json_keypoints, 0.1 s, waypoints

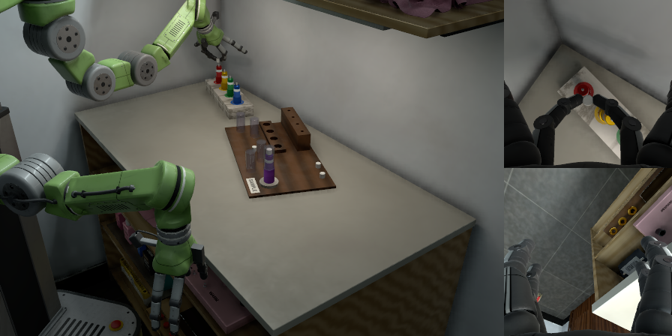R 580 -235 841, 0 0 -100, 0 100 0, 126, tips 18 -74 147, 18 74 147, -18 74 147, -18 -74 147. L 281 855 953, 9 59 -80, 99 -16 0, 126, tips 18 101 131, 18 -102 129, -18 -13 147, -18 14 147. Base. Camera 920 -890 1556, -25 83 -51, 96 28 -1
{"right": {"points": [580.3, -234.9, 960.9, 580.2, -308.0, 841.0, 580.2, -161.9, 840.8], "thumb": [18.4, -73.8, 146.7], "index": [18.4, 73.6, 146.7], "middle": [-18.4, 73.6, 146.7], "ring": [-18.4, -73.6, 146.7]}, "left": {"points": [269.7, 783.6, 1049.4, 353.1, 843.1, 953.3, 208.8, 866.3, 953.5], "thumb": [18.4, 100.5, 130.6], "index": [18.4, -102.4, 129.4], "middle": [-18.4, -13.5, 146.8], "ring": [-18.4, 13.8, 146.8]}, "base": [0.0, 0.0, 0.000]}

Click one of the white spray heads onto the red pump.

{"right": {"points": [580.9, -235.7, 960.5, 580.8, -308.7, 840.4, 580.8, -162.6, 840.5]}, "left": {"points": [263.3, 789.7, 1046.7, 346.0, 849.9, 950.8, 202.6, 872.4, 951.1], "thumb": [18.4, 100.4, 130.7], "index": [18.4, -104.6, 127.2], "middle": [-18.4, -7.7, 145.0], "ring": [-18.4, 8.2, 145.1]}, "base": [0.1, 0.1, 0.000]}
